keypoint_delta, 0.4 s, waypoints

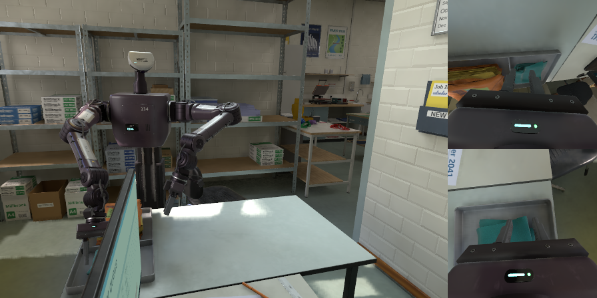R -418 592 825, 15 82 -55, -97 1 -25, 42. L -213 501 1010, -35 90 -28, 23 -21 -95, 28. Base. Camera 662, 0 24 97, 100 -2 0

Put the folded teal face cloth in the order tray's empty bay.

R503535496499500498499499498 L500500500 B500500500
